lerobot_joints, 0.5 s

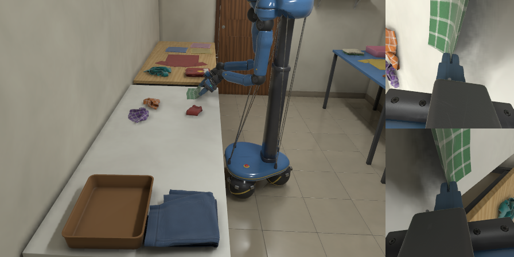R joints -3 -18 105 -4 -43 -84, 474 -204 41, 70 -1 -72, 72 -1 70, 2. L joints -41 -6 94 -33 -56 -39, 476 5 41, 70 -1 -72, -72 0 -70, 2. Torso joints 747. Base. Camera 515 2390 950, 1 -89 -45, -100 -2 2
{"right_j1.pos": -3.4, "right_j2.pos": -18.0, "right_j3.pos": 105.0, "right_j4.pos": -4.3, "right_j5.pos": -43.1, "right_j6.pos": -83.8, "right_grip.pos": 2, "left_j1.pos": -40.9, "left_j2.pos": -5.7, "left_j3.pos": 94.2, "left_j4.pos": -32.6, "left_j5.pos": -56.4, "left_j6.pos": -39.0, "left_grip.pos": 2, "t1.pos": 746.7, "forward.pos": 0.0, "left.pos": 0.0, "turn_left.pos": 0.0}

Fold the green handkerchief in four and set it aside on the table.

{"right_j1.pos": -4.1, "right_j2.pos": -22.6, "right_j3.pos": 101.8, "right_j4.pos": -7.4, "right_j5.pos": -29.2, "right_j6.pos": -80.4, "right_grip.pos": 0, "left_j1.pos": -45.8, "left_j2.pos": -9.1, "left_j3.pos": 91.1, "left_j4.pos": -44.5, "left_j5.pos": -51.1, "left_j6.pos": -25.4, "left_grip.pos": 0, "t1.pos": 746.7, "forward.pos": 0.0, "left.pos": 0.0, "turn_left.pos": 0.0}
